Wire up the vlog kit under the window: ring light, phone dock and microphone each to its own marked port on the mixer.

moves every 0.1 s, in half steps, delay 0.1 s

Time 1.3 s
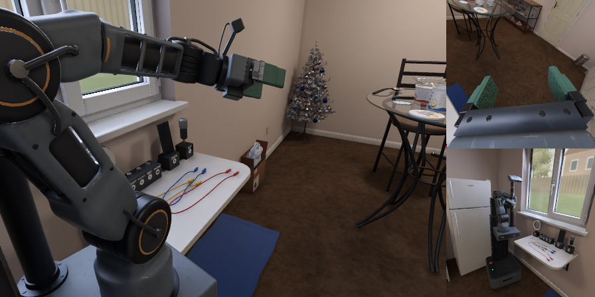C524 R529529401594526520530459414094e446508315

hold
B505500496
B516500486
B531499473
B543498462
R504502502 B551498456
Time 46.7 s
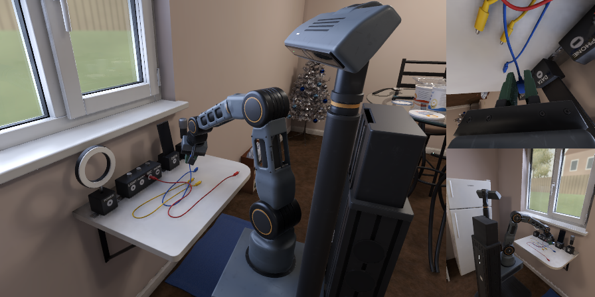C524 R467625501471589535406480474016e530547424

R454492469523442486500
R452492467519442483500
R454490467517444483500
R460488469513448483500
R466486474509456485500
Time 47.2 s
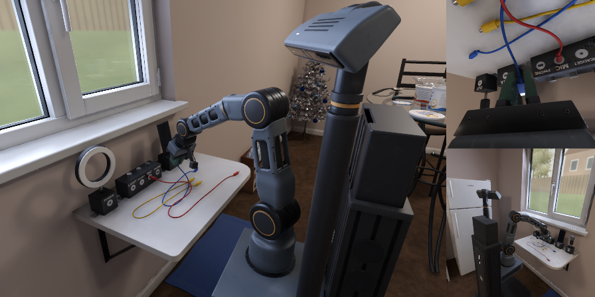C524 R455622492464587535433502426016e529547422

R475488482507468489500
R485492489504480494500
R494496494
hold
R500500500500500500500
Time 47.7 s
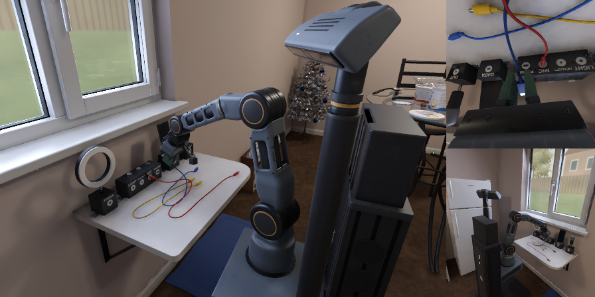C524 R450620489463588530451509413016e528547422

hold
hold
R500502500498500496500
R500508500495500492500
R500516500491500487500
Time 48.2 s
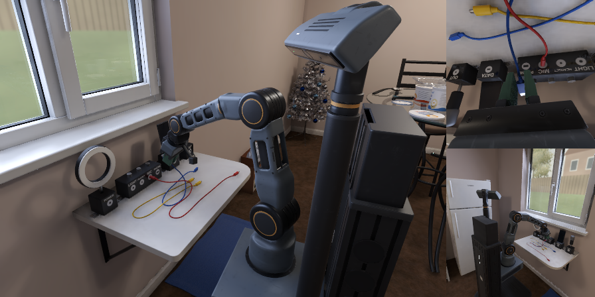C524 R450620489465589529451509413016e528547422

R500520500487500483500
R500524498483500479500
R502526498480502475500
R502528498480502473500
R502528498480500473500
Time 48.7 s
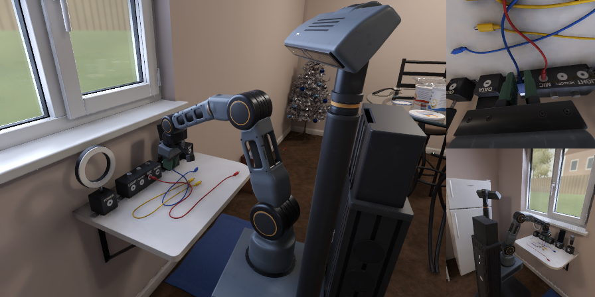C524 R450627488483597515452505412016e520550428

R500528500480500473500
R500526500480500475500
R496524500485500479500
R490520503489500485500
R486516507493500490500
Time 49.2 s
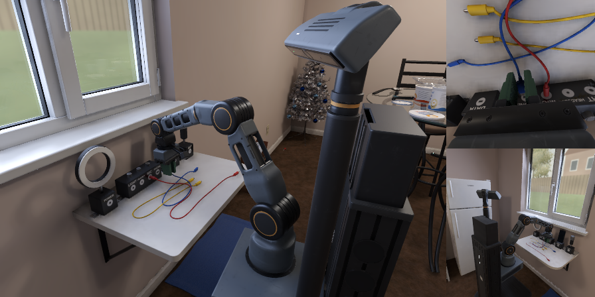C524 R449634488506600498453501412016e509557437

R485512509496500496500
R483508509
R484504507
R486500507
R486500507
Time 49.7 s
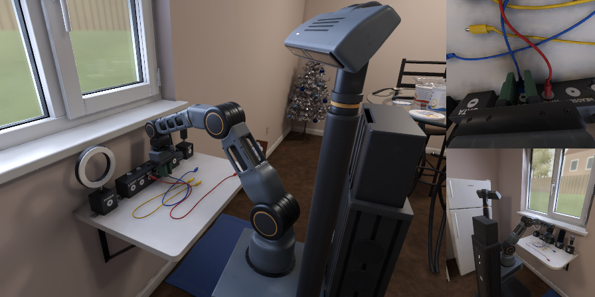C524 R445636490509599495453500412016e503562442

R488500507
R488500507
R487500509
R485500509
R485500509
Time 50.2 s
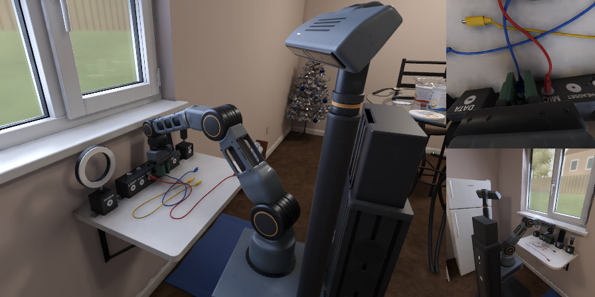C524 R443636491510599494453499412016e501564443

R490500507
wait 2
R494500504
R498500502
R500500502
R504500500
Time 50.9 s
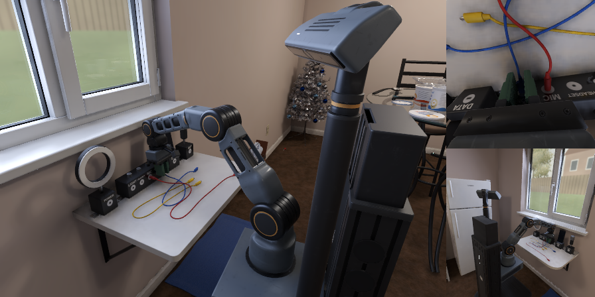C524 R442636492509599495453500412016e501564443

hold
hold
hold
R504498500500500498512
hold
hold
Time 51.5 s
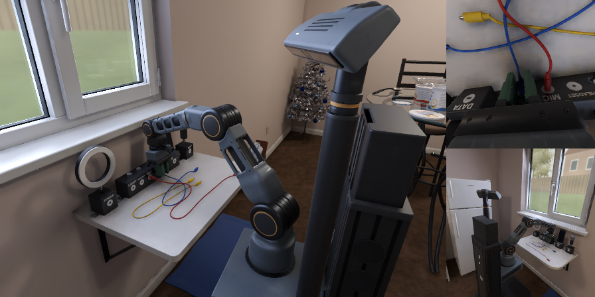C524 R442636492509599495453500412016e501564443

hold
hold
hold
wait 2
R500494500
R502488498
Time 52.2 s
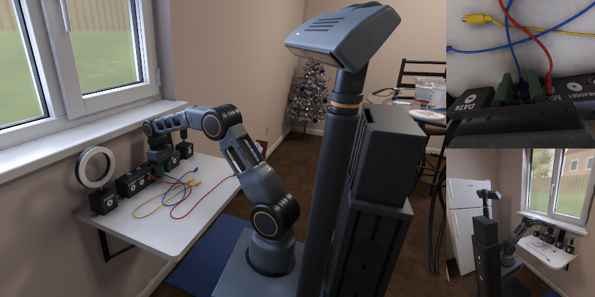C524 R443636492509599495453500412028e501564443

R506478498502502502500
R508470499504504504486
R512468503509510509500
R514472507515518517500
R519480513520526527500
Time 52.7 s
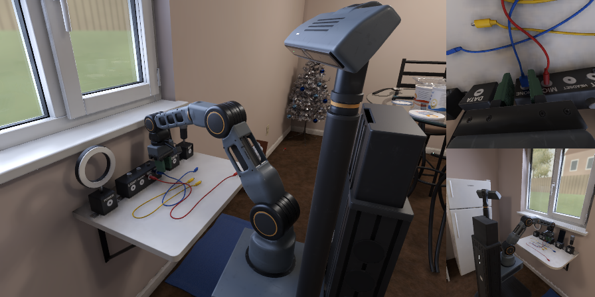C524 R445630492505600499450501414028e505560440

R521486517524532532500
R521488519527534538500
R523488519525536540500
R527490518516538537500
R529492520510540535500
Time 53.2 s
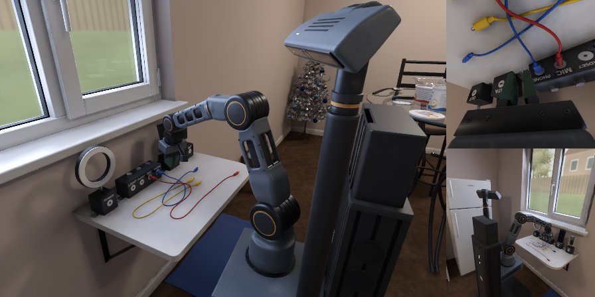C524 R450626496477594524425499433014e520550430

R536494522504546530500
R543496521496550524500
R546500523489550523500
R548502523487552521500
R547502521483552515500
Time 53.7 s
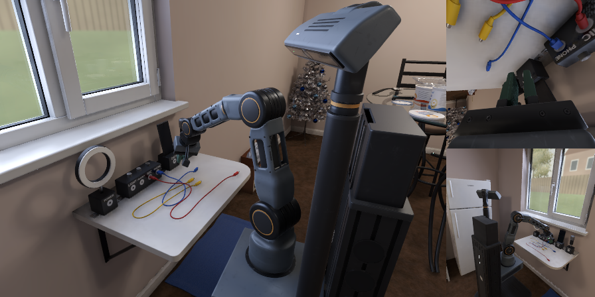C524 R461624502467586538407476473014e528547425

R547504521479552513500
R541506519481548511500
R537506516482540507500
R527504510488528503500
R516502507492518503500
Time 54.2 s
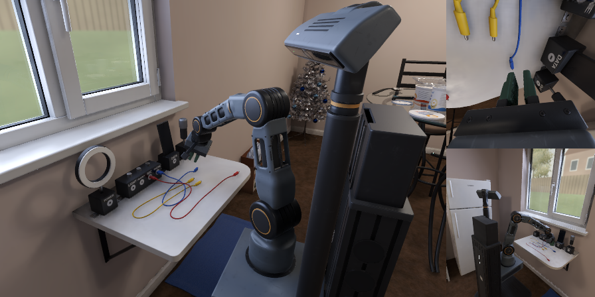C524 R472625507473589538408464518014e531547425

hold
R502500502500502500500
hold
hold
R498502500496500496500
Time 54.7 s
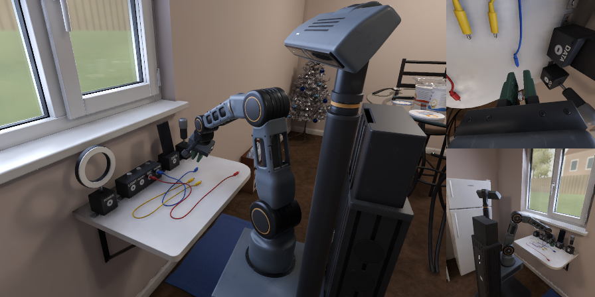C524 R476626508475590536412464530014e531547426

R496506500491500491500
R494512502487502485500
R494518504481502479500
R492520505476502478500
R492520505476502476500
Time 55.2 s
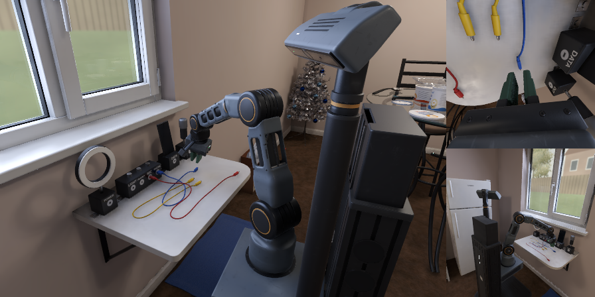C524 R474628509486595526409477534014e526549431

R492520505476500476500
R492520505476500476500
R492520505476502476500
R492518505476502476500
R492518505476502476500
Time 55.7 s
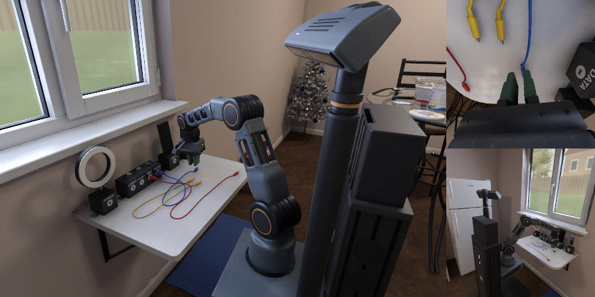C524 R472634510509600503407507537014e516557444

R492518505478502477500
R494522502481502481500
R496522502485500485500
R498518502491500491500
R498514500
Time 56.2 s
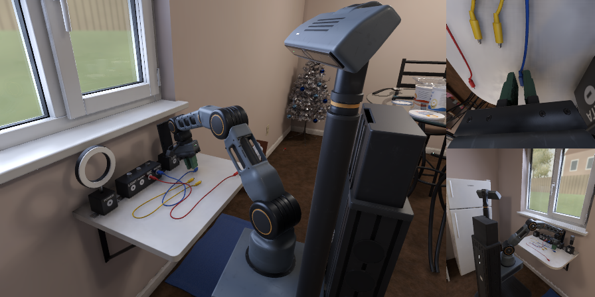C524 R470639511528595484412532534014e506569455

R500512500
R500512500
R500508500
hold
R502504500498500500500
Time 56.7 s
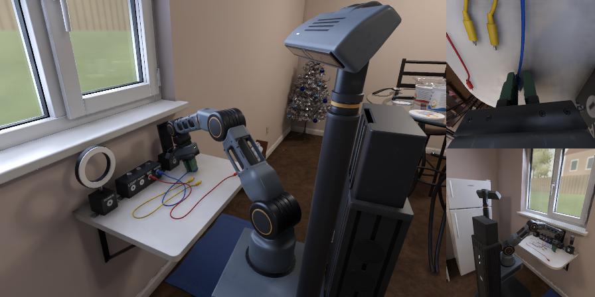C524 R470642511530594483412534534014e505570456

R506504498
R508504497
R510506497500500500500
R508508497
R508510497
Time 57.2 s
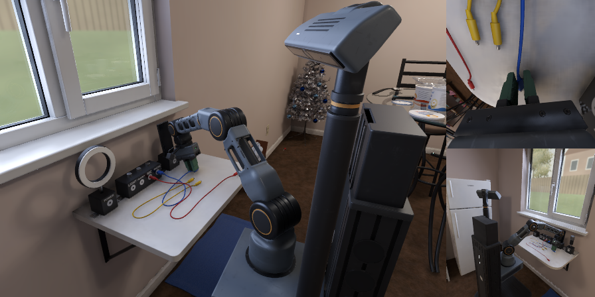C524 R472641510530594483413535534014e506569456

hold
R502510500500500502497
R500510500
hold
R500504500503500512497
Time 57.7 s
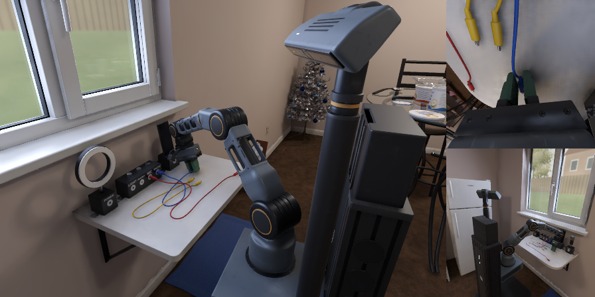C524 R473643510530594483413534534013e506569455

R500504500508500524500
R500504500510500527500
R500504500512500527500
R500502500512500529500
R500502500510500525500
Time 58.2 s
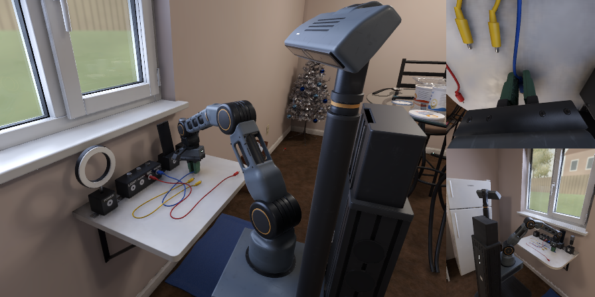C524 R473643510508599491407511536012e512562451

R500506500505500516500
R500510500
hold
R500508500498500498494
R500508500498500500494
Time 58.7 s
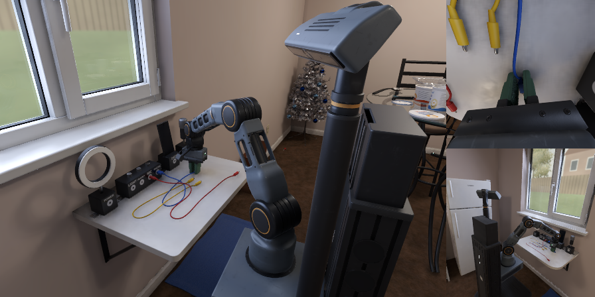C524 R473644510498600495407500537012e516559448

R498508500500500500494
hold
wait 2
R500500500
R500492500
R498476502502496500500
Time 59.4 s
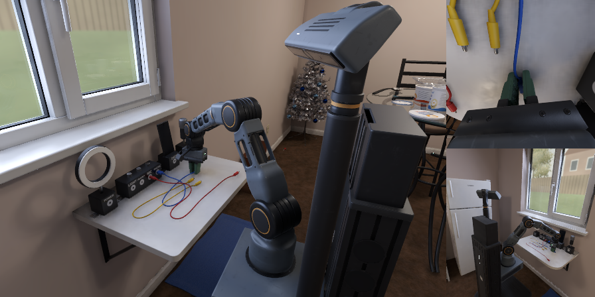C524 R473644510498600495407500537012e516559448

R496464502506492504500
R494460504515486509500
R494460506525478512500
R490464507535468516500
R489468509541462517500
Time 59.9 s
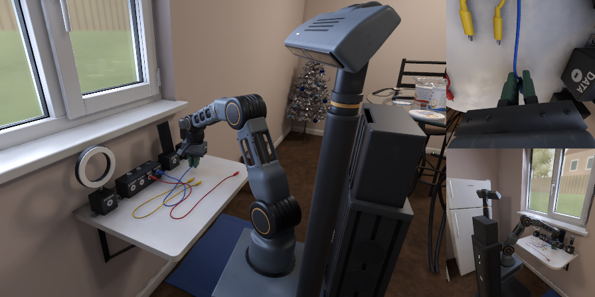C524 R472635511492599506404491525012e519555443

R489468509545460513500
R487470509545458507500
R486476507540454499500
R488482507534450494500
R488486505527448486500
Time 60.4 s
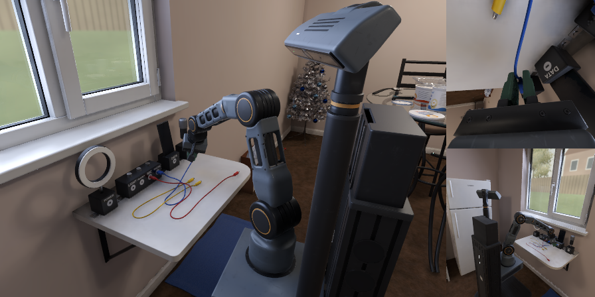C524 R468627513474589538404481479012e526549431

R488488503523446478500
R486486503520446475500
R488484503518446475500
R490482503514450475500
R492482503511458477500
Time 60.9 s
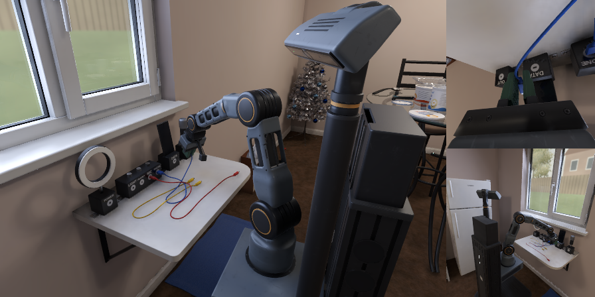C524 R465623514469586542428508431012e526549430

R494488502507470484500
R496492500503480490500
hold
hold
R500500500500500500500
